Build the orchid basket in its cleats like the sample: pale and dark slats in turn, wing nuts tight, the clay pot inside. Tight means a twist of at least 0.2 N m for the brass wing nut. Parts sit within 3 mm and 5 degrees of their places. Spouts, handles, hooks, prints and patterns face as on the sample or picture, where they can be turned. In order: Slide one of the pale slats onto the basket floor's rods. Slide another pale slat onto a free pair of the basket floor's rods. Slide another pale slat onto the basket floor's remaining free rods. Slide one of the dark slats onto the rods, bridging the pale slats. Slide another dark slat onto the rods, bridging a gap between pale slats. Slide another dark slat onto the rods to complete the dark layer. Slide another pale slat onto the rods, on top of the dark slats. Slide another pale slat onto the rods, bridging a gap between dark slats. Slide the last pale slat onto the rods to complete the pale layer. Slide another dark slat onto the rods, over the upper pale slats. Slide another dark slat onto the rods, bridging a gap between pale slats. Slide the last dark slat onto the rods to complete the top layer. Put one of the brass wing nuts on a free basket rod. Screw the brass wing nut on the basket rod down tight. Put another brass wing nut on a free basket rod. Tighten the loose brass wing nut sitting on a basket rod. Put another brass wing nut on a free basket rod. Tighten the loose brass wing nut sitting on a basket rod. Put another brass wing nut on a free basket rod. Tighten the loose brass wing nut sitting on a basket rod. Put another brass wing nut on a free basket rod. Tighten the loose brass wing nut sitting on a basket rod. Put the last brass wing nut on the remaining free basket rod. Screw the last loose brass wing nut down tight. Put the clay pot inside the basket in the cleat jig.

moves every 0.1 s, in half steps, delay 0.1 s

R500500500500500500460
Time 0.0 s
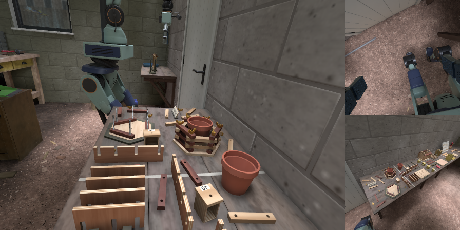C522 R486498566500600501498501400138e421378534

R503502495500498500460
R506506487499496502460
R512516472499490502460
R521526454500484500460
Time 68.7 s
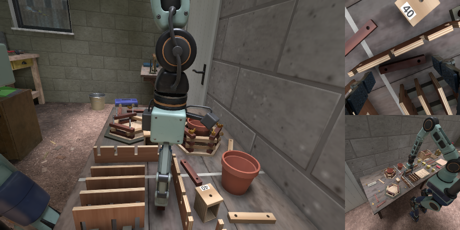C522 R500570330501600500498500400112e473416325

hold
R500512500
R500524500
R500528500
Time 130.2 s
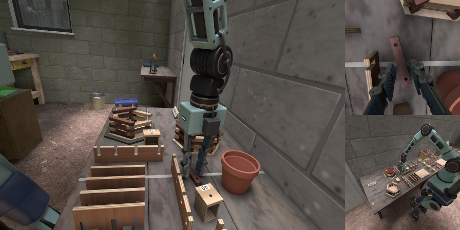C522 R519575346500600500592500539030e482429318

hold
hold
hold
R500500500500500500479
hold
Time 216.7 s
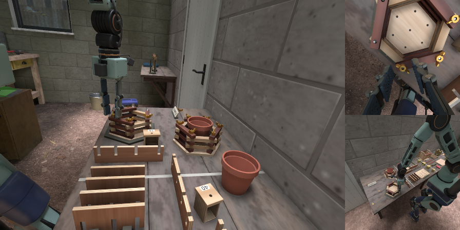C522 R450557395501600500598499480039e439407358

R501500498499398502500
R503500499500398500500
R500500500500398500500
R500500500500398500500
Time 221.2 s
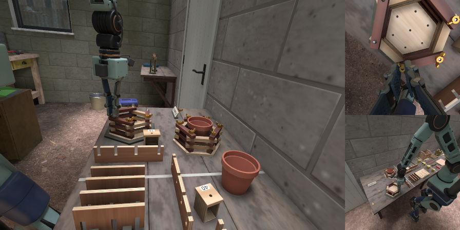C522 R450557395500600500589500454011e436407359

R500500500500606500500
R500500500500602500500
R500500500500604500500
R500500500500606500500
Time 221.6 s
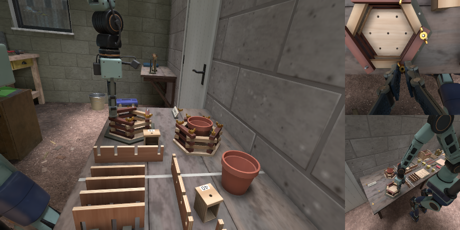C522 R450557395501600501531500405011e430407363

R500500500500606500500
R500500500500604500500
R500500500500604500500
R500500500500604500500
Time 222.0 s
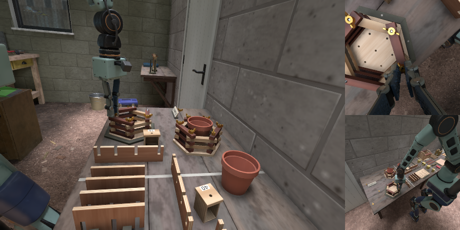C522 R450557395500600501454501411011e423408366

R500500500500604500500
R500500500500600500500
R500500500498576499500
R500500500498542499527
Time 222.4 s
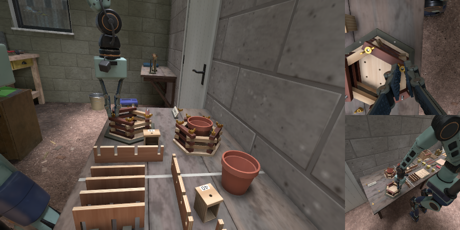C522 R450557395500600501405501468011e415410369

R500498500500498500500
R500498500500458500500
R500500500500426500500
R500500500500404500500
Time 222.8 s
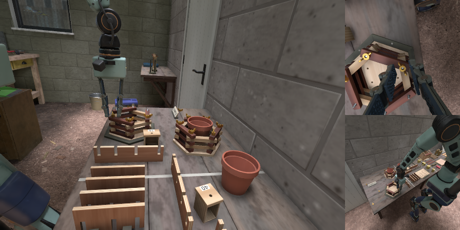C522 R450557395500600501406501466038e416409369

R501500498500398500500
R498500499500396500500
R499500502500396500500
R500500500500398500500
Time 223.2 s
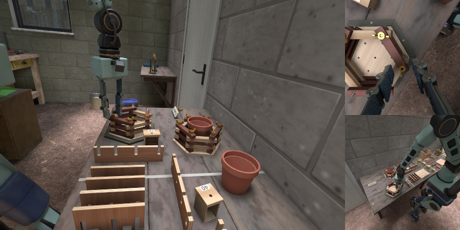C522 R450557395501600501448501415038e422408366

R500500500500398500500
R500500500500396500500
R500498500500396500500
R501498498500396500500
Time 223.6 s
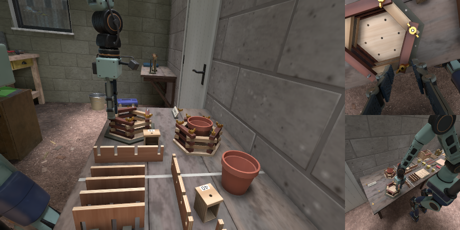C522 R450557395501600500532500405038e430407362

R501500498500396500500
R500500500500396500500
R500500500500398500500
R500500500500398500500
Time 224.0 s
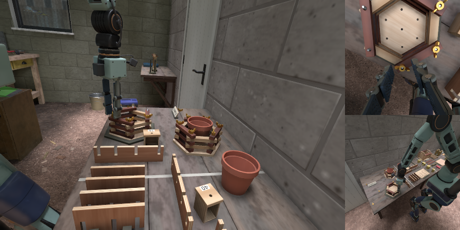C522 R450557395501600501585500447038e435407359

R500502500498396499500
R500500500498396499500
R500500500499396502500
R500500500499398502500
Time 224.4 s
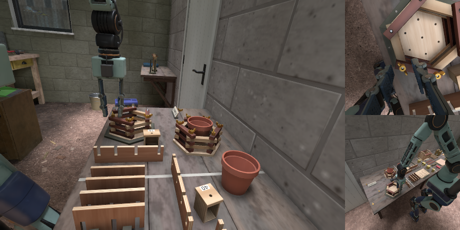C522 R450557395501600500598499522038e442408356

R501502498500396500500
R500500500500396500500
R500500500500396500500
R502500501500396500500
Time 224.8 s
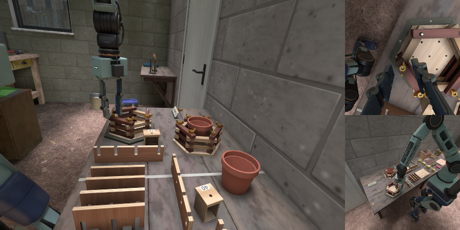C522 R450557394501600500555500584038e450410352

R500500500500396500500
R500500500500398500500
R498502499500396500500
R500500500500396500500
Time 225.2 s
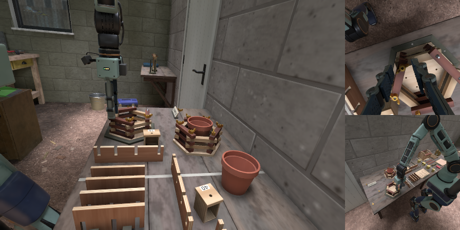C522 R450557394501600500480500598038e458413347

R500500500500398500500
R500500500500398500500
R498502499500396500500
R500500500500400500469
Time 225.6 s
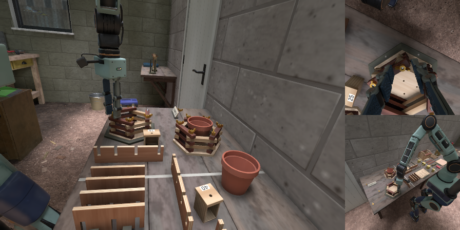C522 R450557394501600500417501556038e465417343

R500500500500426500500
R500500500500454500500
R500500500500478500500
hold
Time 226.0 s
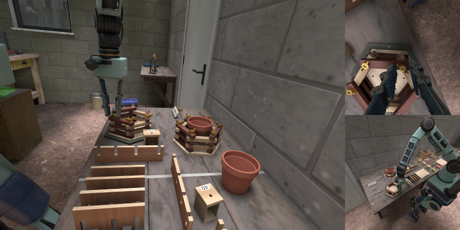C522 R450557394501600500400501503019e469420340

hold
hold
hold
R499500502500524500500
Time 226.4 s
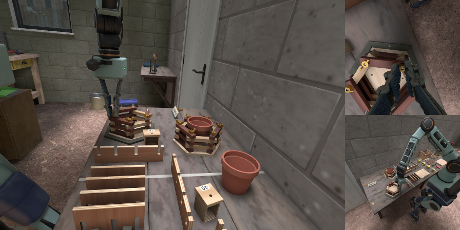C522 R450557394500600500400500500011e469420340

R499500502500550500500
R500500500500576500500
R500500500500596500500
R500500500500602500500
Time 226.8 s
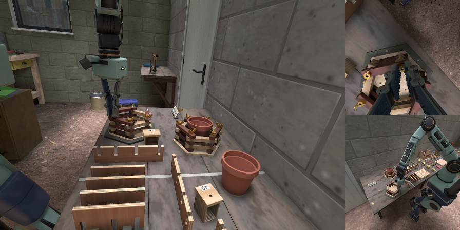C522 R450557394501600500409501542011e467418342

R500500500500604500500
R500500500500606500500
R500500500500606500500
R500500500502606501500
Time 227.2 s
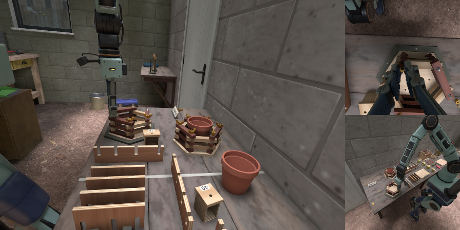C522 R450557394501600500465501594011e460414346

R500500500500606500500
R500500500500604500500
R500500500500606500500
R501500498500604500500
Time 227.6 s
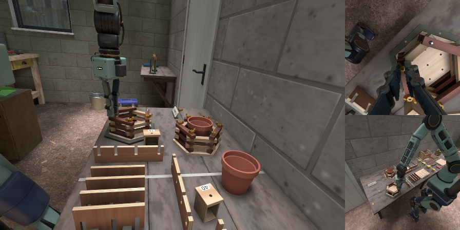C522 R450557394500600500542500591011e453411350

R501500498500606500500
R500500500500604500500
R500500500500606500500
R500500500500604500500
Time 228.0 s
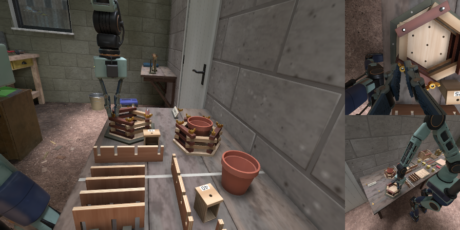C522 R450557395500600500594500534011e445408354

R498500499500604500500
R498500499500604500500
R498500499500606500500
R498500499500606500500
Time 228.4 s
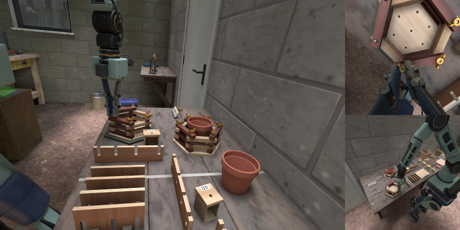C522 R450557395500600501590500457011e438407358

R498500499500606500500
R498500499500604500500
R498500499500604500500
R498500499500604500500
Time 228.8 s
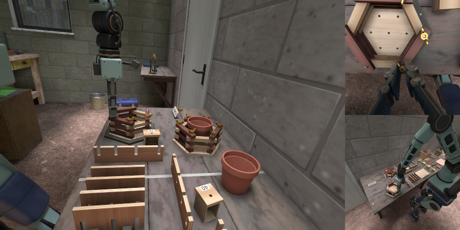C522 R450557395501600501532500405011e431407362

R500500500500602500500
R500500500500606500500
R500500500500604500500
R499500502500606500500
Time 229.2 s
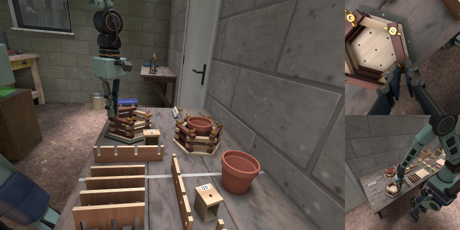C522 R450557395501600501457501410011e424408365

R499500502500606500500
R499500502500604500500
R500500500500600500500
R500500500500574500500
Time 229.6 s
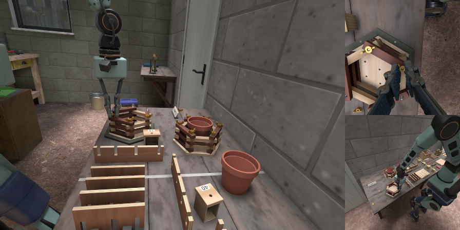C522 R450557395500600501403501476011e415410370

R500500500500540500527
R499500502500498500500
R500500500500458500500
R501500498500424500500
